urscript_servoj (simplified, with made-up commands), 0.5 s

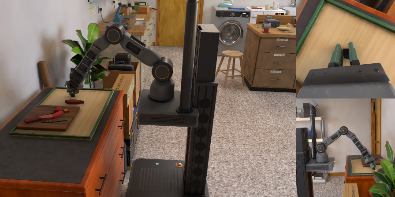R joints 2 48 96 -85 33 -54, 621 -126 47, 42 -57 -71, -80 -60 0, 18. Torso joints 444. Base. Camera 47 1514 755, 5 -91 -41, -100 -7 1
servoj([0.0399, 0.8424, 1.6816, -1.4904, 0.5833, -0.9495])
rq_move(205)
set_torso([0.444])
set_base([0.000, 0.000, 0.0000])

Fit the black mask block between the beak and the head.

servoj([0.0161, 0.7678, 1.6820, -1.3035, 0.6125, -0.9246])
rq_move(215)
set_base([0.000, 0.000, 0.0002])
